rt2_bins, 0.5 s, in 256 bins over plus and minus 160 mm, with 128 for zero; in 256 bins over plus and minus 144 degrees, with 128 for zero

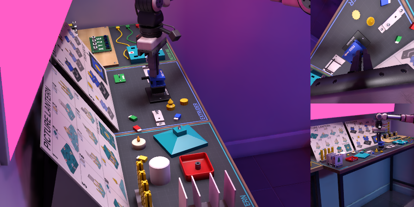R 733 75 94, 0 0 -100, 34 94 0, 7. Camera 614 1486 763, 8 -87 -48, -100 -5 -7

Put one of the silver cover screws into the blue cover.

0 129 128 122 128 128 128 255
